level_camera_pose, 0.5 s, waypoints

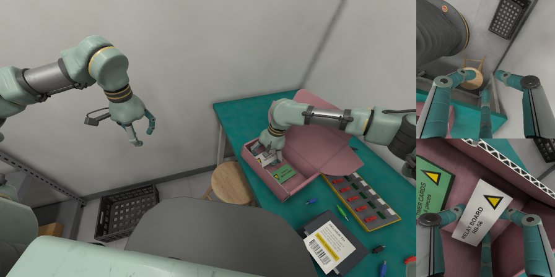R 240 558 381, 0 100 0, -50 0 87, 58, tips 0 -47 147, 26 17 145, -27 17 145. L -222 387 343, 0 100 0, -94 0 34, 41, tips 0 29 146, 25 -14 146, -24 -14 146. Base. Head 9 49. Camera 1376, 0 76 65, 100 0 0
R560640345500600500450500587058t500500500i500500500m500500500 L444597336500600500406500534041t500500500i500500500m500500500 B500500500 E500500

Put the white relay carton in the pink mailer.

R560640345500600500450500587067t500495500i505502500m495502500 L444597336500600500406500534042
